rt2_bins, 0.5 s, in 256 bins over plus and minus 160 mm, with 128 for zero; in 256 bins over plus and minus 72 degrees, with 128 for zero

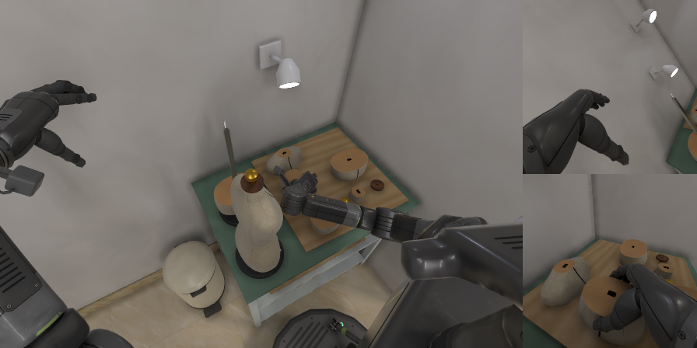R 509 -333 791, 54 -21 -82, -23 -97 9, 85, tips 16 -2 125, 21 97 125, 4 99 125, -13 98 121, -28 93 107. L 644 144 1316, 33 -47 -82, -47 67 -57, 96, tips 15 12 123, 21 -106 124, 4 -106 125, -13 -107 122, -28 -104 102. Base. Camera 164 170 1640, 44 -41 -80, -72 -70 -3

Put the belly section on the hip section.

0 128 128 156 128 128 128 68 128 128 128 128 128 128 128 128 128 128 128 128 128 128 128 128 128 128 128 128 128 0 128 128 128 128 128 128 128 128 128 128 128 128 128 128 128 128 128 128
